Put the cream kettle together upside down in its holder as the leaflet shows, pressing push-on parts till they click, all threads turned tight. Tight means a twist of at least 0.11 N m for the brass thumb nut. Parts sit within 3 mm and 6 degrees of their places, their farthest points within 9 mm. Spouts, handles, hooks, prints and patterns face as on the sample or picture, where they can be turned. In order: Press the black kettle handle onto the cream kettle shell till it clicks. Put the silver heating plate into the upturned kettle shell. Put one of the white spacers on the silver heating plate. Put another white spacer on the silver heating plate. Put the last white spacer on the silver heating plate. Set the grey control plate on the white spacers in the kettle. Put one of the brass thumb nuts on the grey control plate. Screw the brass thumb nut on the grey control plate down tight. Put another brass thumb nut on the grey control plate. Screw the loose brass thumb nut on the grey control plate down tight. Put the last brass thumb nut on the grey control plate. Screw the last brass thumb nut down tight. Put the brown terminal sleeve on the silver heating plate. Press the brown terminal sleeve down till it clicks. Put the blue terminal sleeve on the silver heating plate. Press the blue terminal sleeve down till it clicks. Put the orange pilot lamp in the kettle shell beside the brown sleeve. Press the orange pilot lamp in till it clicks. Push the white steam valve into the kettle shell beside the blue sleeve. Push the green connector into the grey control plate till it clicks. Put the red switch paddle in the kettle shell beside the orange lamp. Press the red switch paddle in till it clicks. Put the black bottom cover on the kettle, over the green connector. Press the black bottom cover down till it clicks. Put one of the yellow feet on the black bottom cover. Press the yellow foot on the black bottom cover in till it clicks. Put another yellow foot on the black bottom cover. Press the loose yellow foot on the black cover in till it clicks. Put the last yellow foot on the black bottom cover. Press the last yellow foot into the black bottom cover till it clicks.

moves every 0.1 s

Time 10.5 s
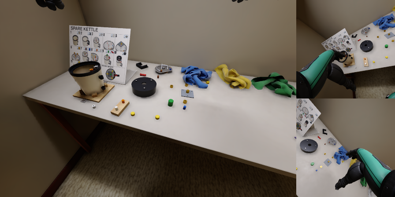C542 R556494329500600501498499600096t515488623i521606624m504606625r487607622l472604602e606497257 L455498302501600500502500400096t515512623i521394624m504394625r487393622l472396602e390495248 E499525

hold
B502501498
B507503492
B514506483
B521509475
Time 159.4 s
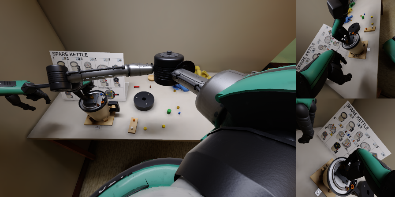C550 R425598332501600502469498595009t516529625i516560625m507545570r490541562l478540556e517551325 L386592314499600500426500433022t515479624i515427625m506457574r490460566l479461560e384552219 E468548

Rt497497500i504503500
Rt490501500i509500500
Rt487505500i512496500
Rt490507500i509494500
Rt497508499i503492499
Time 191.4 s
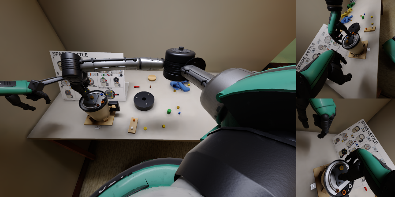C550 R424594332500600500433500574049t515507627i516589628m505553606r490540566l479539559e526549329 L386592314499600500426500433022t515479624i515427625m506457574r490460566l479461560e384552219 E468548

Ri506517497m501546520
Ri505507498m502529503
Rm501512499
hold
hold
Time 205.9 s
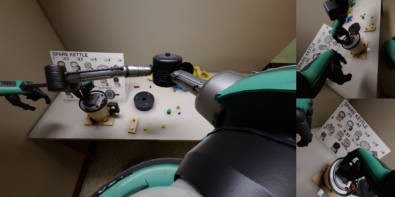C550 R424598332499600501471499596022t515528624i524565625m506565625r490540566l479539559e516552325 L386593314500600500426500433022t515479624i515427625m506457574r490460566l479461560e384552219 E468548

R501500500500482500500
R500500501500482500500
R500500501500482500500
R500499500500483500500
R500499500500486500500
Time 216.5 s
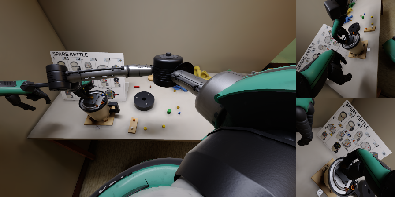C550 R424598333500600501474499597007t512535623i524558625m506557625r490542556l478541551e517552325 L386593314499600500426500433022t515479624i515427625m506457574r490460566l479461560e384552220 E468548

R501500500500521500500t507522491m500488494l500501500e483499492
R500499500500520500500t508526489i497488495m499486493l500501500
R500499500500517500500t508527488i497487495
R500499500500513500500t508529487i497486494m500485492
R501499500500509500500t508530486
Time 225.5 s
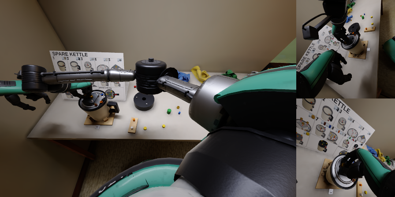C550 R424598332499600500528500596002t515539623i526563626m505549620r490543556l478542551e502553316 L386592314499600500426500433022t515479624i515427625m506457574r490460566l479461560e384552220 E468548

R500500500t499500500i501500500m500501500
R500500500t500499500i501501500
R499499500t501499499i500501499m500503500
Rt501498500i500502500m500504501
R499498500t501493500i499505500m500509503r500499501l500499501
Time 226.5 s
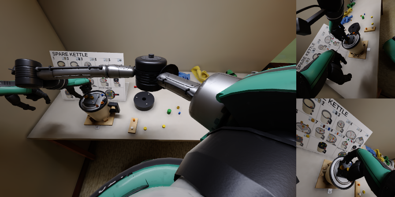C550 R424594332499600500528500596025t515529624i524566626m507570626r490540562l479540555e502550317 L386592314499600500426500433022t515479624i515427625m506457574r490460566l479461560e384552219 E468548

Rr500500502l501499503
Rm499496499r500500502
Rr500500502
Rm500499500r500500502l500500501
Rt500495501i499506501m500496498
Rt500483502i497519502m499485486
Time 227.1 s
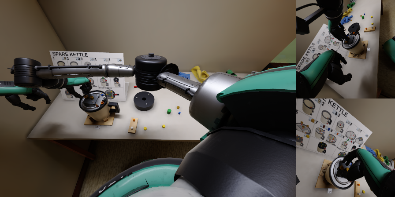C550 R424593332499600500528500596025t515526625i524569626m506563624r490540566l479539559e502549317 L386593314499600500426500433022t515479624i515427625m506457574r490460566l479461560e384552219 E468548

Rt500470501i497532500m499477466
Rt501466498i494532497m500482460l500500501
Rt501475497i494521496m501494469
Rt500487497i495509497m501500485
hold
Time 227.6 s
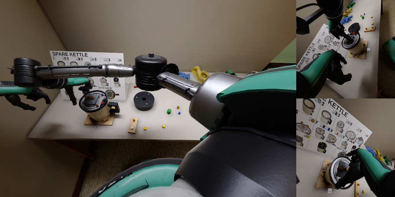C550 R424593332499600500528500596070t515488623i516605624m506543578r490540566l479538560e502549317 L386592314499600500426500433022t515479624i515427625m506457574r490460566l479461560e384552219 E468548

Rm500501496
R501499500t500503501i500498501
R508495501500498500500t500509501i500493501e509494508
R516491502500496500500t500511501i500488501m500500499e518488516
R529491503500494500500t500512500i500488500e531484523
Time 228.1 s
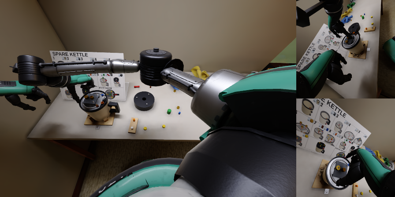C550 R428591333499600500525500597056t515498624i516593626m506544575r490540566l479539560e506547320 L386592314500600500426500433022t515479624i515427625m506457574r490460566l479461560e384552219 E468548

R539494504500492500500t500511500i500489500e542480527
R549496505500489500500t500513500i500489500e553480527
R555498506499488500500t500514500i500488500e561488523
R558498506499487500500t500502500i499500500e566493517
R559499506500487499500t501516498i501485498m500500498r500500499l500501499
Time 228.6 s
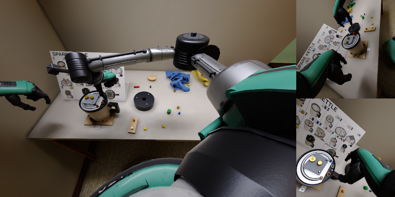C550 R454590336498600500505500600035t515513624i515581626m506543574r490540566l479539560e533540333 L386593314500600500426500433022t515479624i515427625m506457574r490460566l479461560e384552219 E468548

R558499506500487499500t499500500i500497500m501500500r500500501l500501500
R557500507499488499500t500503500i500497500m500500501
R557500507499488500500t499499501m500500501r500500501
R558500506500487500500t500501500
R558500506500487499500t500501500
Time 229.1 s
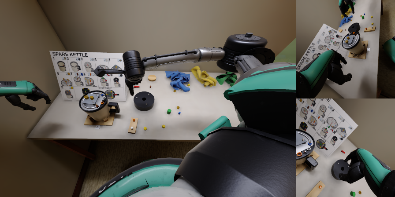C550 R484590339498600500481499598027t515518624i515575626m506543575r490540566l478539560e571538329 L386593314500600500426500433022t515479624i515427625m506457574r490460566l479461560e384552219 E468548

R558503507500488499500
R556510507500488500500
R554517506500488500500
R552524506500489500500
R549530505500490500500
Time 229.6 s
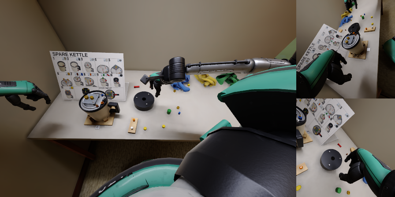C550 R512598343499600500461499592027t515518624i515576626m506543574r490540566l478539560e603534306 L386593314500600500426500433022t515479624i515427625m506457574r490460566l479461560e384552220 E468548

R547533505500490500500
R547534505500490500500
R547534506500490500500e516490466
R546533505500490500500e511491473
R543531505500491500500e507492481
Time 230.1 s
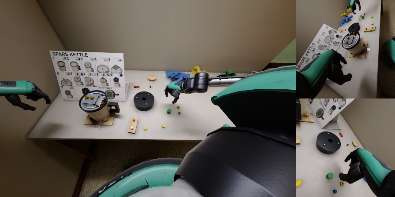C550 R535616346499600500445499584027t515518624i515576626m506543574r490540566l478539560e614528287 L386593314500600500426500433022t515479624i515427625m506457574r490460566l479461560e384552219 E468548

R540528504500491500500
R533524504500492500500
R528519503500494500500
R521515502500496500500
R515510502500497500500
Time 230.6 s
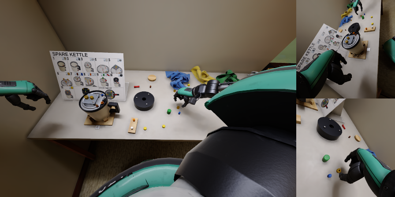C550 R551626347499600500436499577027t515518624i515576626m506543574r490540566l478539560e615524285 L386593314499600500426500433022t515479624i515427625m506457574r490460566l479461560e384552219 E468548

R507505501
hold
R500500500
hold
R500501500t500503500i500497500
R500509499t500505500i500495500
R499518499t500505500i500495500
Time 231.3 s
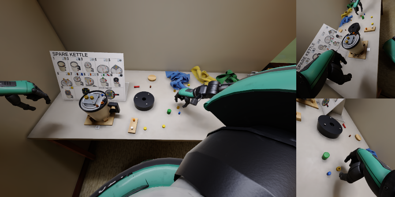C550 R552629347499600500435499576023t515520624i515573626m506543574r490540566l478539560e614525286 L386593314499600500426500433022t515479624i515427625m506457574r490460566l479461560e384552220 E468548

R499521499t500504500i500494500
R500519500t500504500i500494500
R501514500t500504500i500494500
R500509500t500504500i500494500
Rt500504500i500494500
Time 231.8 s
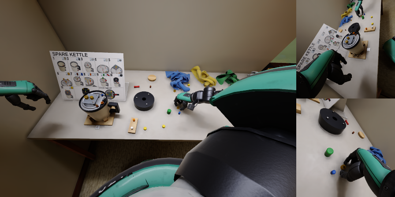C550 R552637347499600500436499576013t515526624i516565626m506543574r490540566l478539560e613530289 L386593314499600500426500433022t515479624i515427625m506457574r490460566l479461560e384552219 E468548

Rt500505500i500494500
Rt500505500i501493500
Rt500505500i501493500
Rt500501500i501496499
Rt500506498i501492497m500500499r500500499l500500499
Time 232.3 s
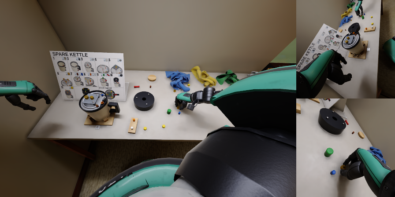C550 R552637348499600500435499576006t515530625i516559627m506543574r490540566l478539560e613530289 L386593314499600500426500433022t515479624i515427625m506457574r490460566l479461560e384552220 E468548

Rt501510497i502489496m500500497r500500497l501500497
Rt501511496
Rt501512497i501489497m500500497r500500497
Ri501489496m500500497r500500497l500500498
R500500499t502511497m500500497r500500497l500500498
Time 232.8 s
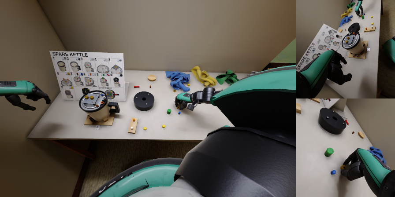C550 R552637347499600500435499576005t514531624i516558626m506544570r490540563l479540556e613530289 L386593314499600500426500433022t515479624i515427625m506457574r490460566l479461560e384552220 E468548

R498494500500499499500m500500497r500500497l500500498
R495487500m500500497r500500497l501501498
R487480500500498500500
R478475499500497501500m500500497r500501497l500501498
R468470498500495500500
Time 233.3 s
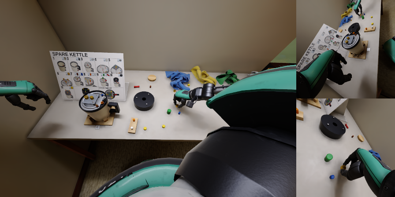C550 R547630347499600500433499575005t515531624i516558626m506544566r490540559l479541553e613527289 L386592314499600500426500433022t515479624i515427625m506457574r490460566l479461560e384552219 E468548

R461467498500494500500m500500497l500500498
R456465497500493500500
R455464497500492500500m500501498r499501499l500501499
R455463497500492500500
R455463497500493500500
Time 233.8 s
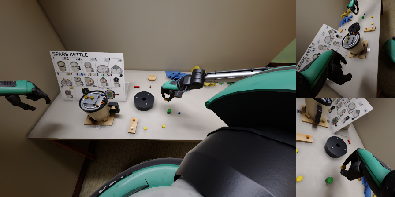C550 R525612345500600500424500566005t515531624i516558626m507545563r490541556l478542551e611528293 L386593314499600500426500433022t515479624i515427625m506457574r490460566l479461560e384552219 E468548

R455464497500493500500r500502499
R454464497500493500500
R453466497500492501500
R451471497500492501500
R448479497500492500500
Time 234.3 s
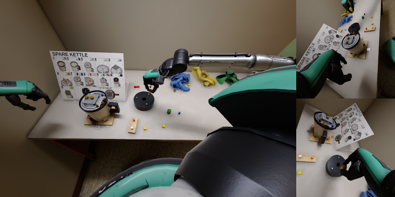C550 R501595344500600500416499555005t515531624i516558626m507545563r490543556l478542551e603534307 L386592314499600500426500433022t515479624i515427625m506457574r490460566l479461560e384552220 E468548

R444487496500491500500e460514540
R443494496500491501500e457512537
R442498496500491501500e452511534
R443501495500491500500
R443500495501491500500
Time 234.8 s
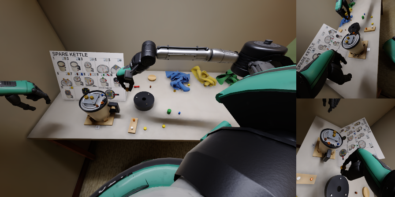C550 R472591341500600500409500540005t515531624i516558626m507545563r490543556l478542551e579541325 L386592314499600500426500433022t515479624i515427625m506457574r490460566l479461560e384552219 E468548

R443501495501491501500
R444502496501491501500
R450504496500492501500
R457505497500493501500e458502507
R465505497500494501500e466501504
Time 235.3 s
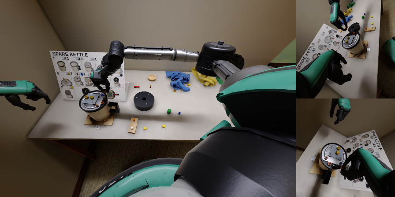C550 R445593338500600500403500526005t515531624i516558626m507545563r490543556l478542551e554545332 L386592314499600500426500433022t515479624i515427625m506457574r490460566l479461560e384552219 E468548

R473504498501496501500
R481503499501497501500
R488502499
R494501499500499500500
hold
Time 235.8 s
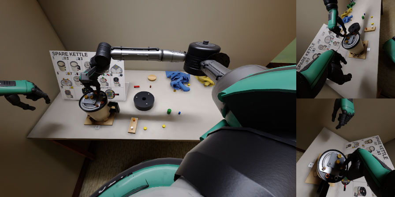C550 R435594338500600500402500521005t515531624i516558626m507545563r490543556l478542551e544546333 L386592314499600500426500433022t515479624i515427625m506457574r490460566l479461560e384552219 E468548

hold
hold
R500500501
R500502501
R499503501
R500504501t503511497i502490497
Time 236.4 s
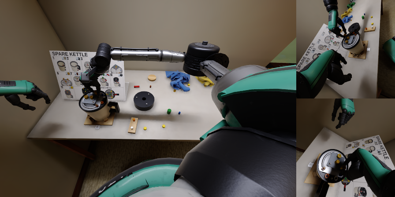C550 R435595338500600500402500521005t515531624i516558626m507545563r490543556l478542551e544546333 L386592314499600500426500433022t515479624i515427625m506457574r490460566l479461560e384552219 E468548

R500505500
R500506500
R500506500
R500506500
R500504500
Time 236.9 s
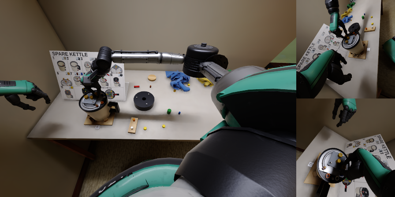C550 R435598338499600500402499521005t516531624i516558626m507545563r490543556l478542551e544547332 L386592314499600500426500433022t515479624i515427625m506457574r490460566l479461560e384552219 E468548

hold
R500500500
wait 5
Rt501506498i501494498m500500501r500500501l500500501
Rt500496500i500504500m500500502r500499502
Rt499495500i501505500m500500503r500499502l500499502
Rt495497500i505503500r500499502l501499502
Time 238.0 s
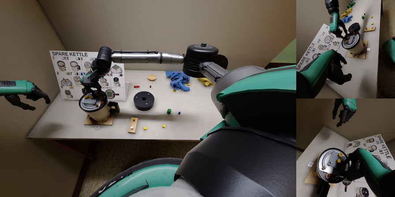C550 R435598338500600500402500521010t516528624i517561626m507545565r490542557l478542552e544547332 L386592314499600500426500433022t515479624i515427625m506457574r490460566l479461560e384552219 E468548

Rt490501500i509499500m500500502r500500502l501499502
R501499499t488505500i511495500m500500502
Rt492507500i508494500r500500501l500500501
R500499500t499508500i502493499m500500502r500500501l500500501
Rt506510499i496490498r500500501
